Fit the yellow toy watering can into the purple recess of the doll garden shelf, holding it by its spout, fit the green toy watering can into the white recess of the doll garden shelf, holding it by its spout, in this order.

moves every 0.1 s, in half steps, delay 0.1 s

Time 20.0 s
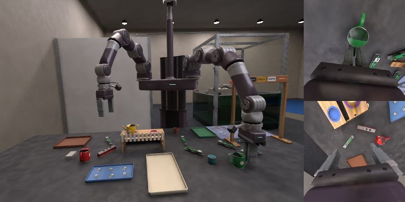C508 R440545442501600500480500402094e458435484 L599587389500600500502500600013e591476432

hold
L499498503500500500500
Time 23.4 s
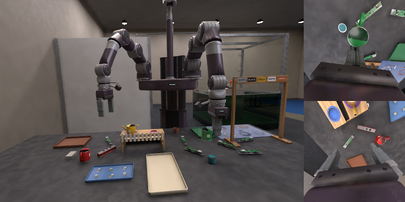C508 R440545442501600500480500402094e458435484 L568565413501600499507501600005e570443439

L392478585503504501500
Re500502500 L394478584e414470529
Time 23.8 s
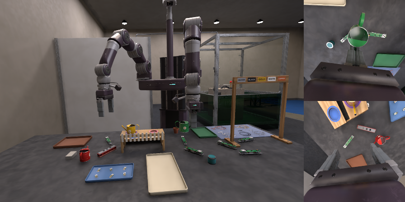C508 R440545442501600500480500402094e458435484 L547560430502600499509501600005e552436446

L395480585502504503500
L393482586
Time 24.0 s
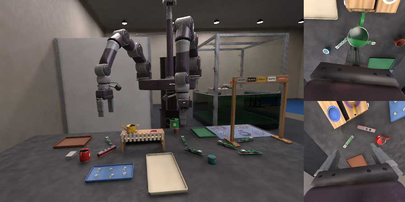C508 R440545442501600500480500402094e458435484 L536558438501600499510501599005e543433453

R501498502 L395494585501504502500
L403522578
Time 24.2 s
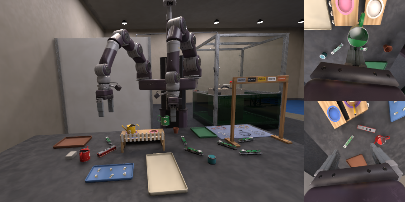C508 R440545442501600500480500402094e458435484 L525558447501600499511501599005e534432459

L415550568501502502500
L444568546501502502500
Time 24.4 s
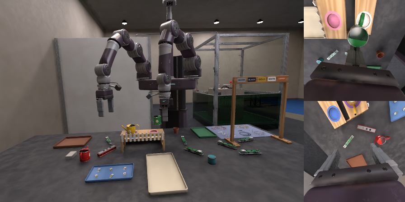C508 R440545442501600500480500402094e458435484 L518561452501600499512501599005e530434462

L473572526501502502500
L493558511
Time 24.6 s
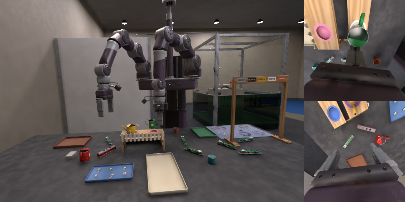C508 R439545442501600500480500402094e458435484 L513568456502600500513500599005e523440465

L500538504
L503520501
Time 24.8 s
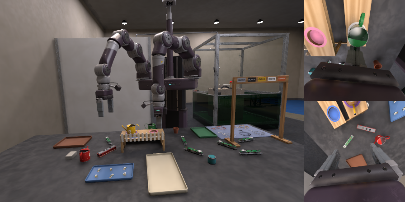C508 R439545442501600500480500402094e458435484 L512574457501600500513500599005e521447464

L501510502
L501504502
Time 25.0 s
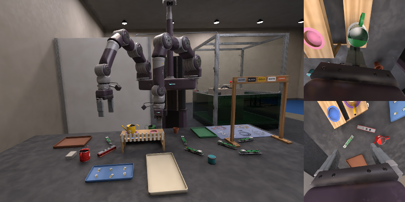C508 R440545442501600500480500402094e458435484 L512576457501600500513500599005e521450464

hold
hold
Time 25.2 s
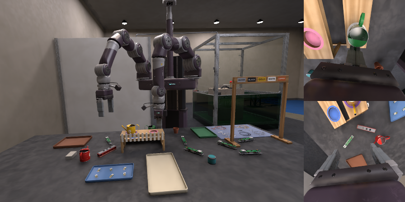C508 R439545442501600500480500402094e458435484 L512576457501600500513500599005e521450464

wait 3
L505500501
hold
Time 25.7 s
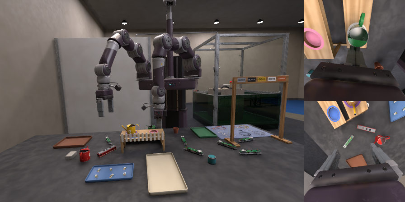C508 R440545442501600500480500402094e458435484 L512576457501600500513500599005e521450464

hold
hold
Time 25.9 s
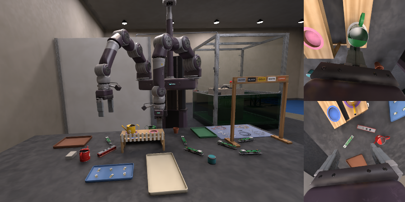C508 R440545442501600500480500402094e458435484 L513576456501600500513500599005e521450464

L504500502
L505502501
L507506503
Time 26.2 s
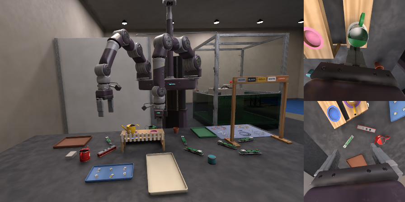C508 R439545442501600500480500402094e458435484 L513576457501600500513500599005e521450464

L505508501
L505508501
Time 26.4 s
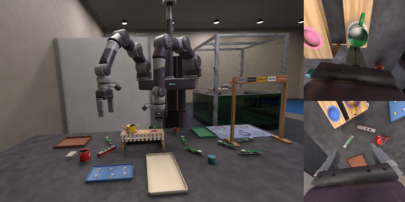C508 R440545442501600500480500402094e458435484 L513577457501600500513500599005e521451464

L505510501
L503510501
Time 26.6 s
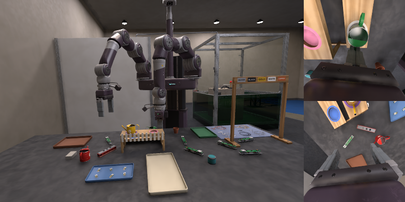C508 R440545442501600500480500402094e458435484 L514578457501600500513500599005e521452464

L504510502
L501498502
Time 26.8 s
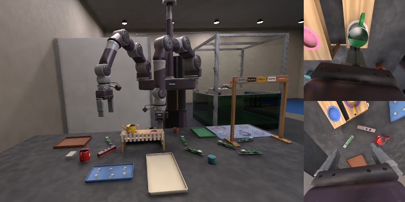C508 R440545442501600500480500402094e458435484 L514579456500600500513500599005e522453464

hold
hold
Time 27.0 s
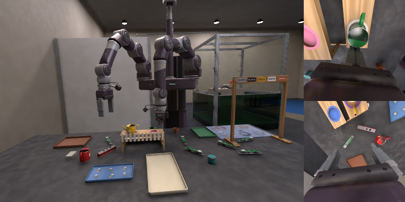C508 R440545442501600500480500402094e458435484 L514579457500600500513500599005e522453464

hold
L504498502
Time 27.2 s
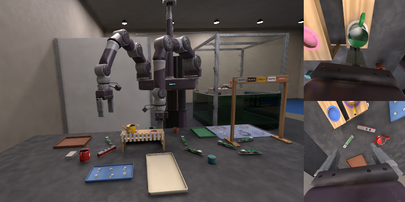C508 R439545442501600500480500402094e458435484 L513579456501600500513500599005e522453464

hold
hold
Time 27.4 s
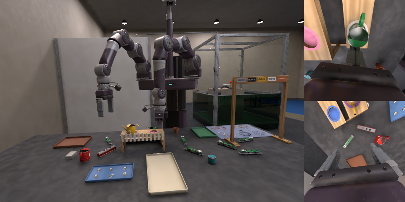C508 R440545442501600500480500402094e458435484 L514579456501600500513500599005e522453464

Re498502497 L503494501500500496500e509502515
Re497502495 L501494502499500494500e515502524
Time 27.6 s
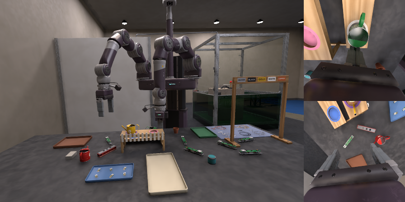C508 R440545442501600500480500402094e458435484 L514579456501600500513500599005e522453465

L500496504e507506515
L499502505e498506504
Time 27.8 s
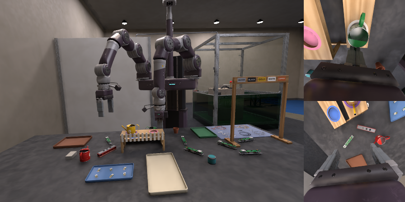C508 R439545442501600500480500402094e458435484 L514578456503600499513500599005e523453466

L499506503e496508500
Re499504498 L501508502e500510500
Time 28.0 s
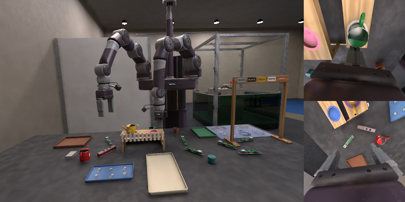C508 R440545442501600500480500402094e458435484 L513578457504600499513500599005e523453467

L503508501
L503506501
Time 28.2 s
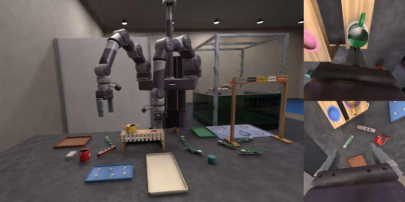C508 R439545442501600500480500402094e458435484 L513579457504600499513500599005e523454467

L503506501
L501504502
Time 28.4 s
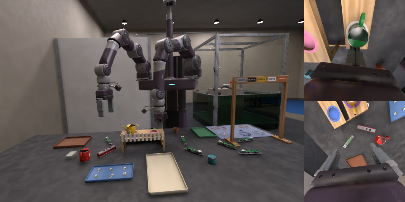C508 R440545442501600500480500402094e458435484 L513580457504600499513500599005e523455467

hold
L501498502
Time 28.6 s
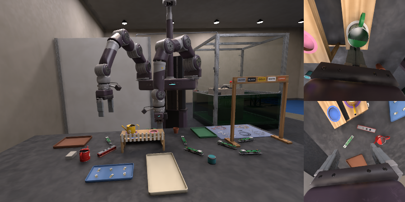C508 R440545442501600500480500402094e458435484 L513581457503600499513500599005e523456467

hold
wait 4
L503500501500500500523
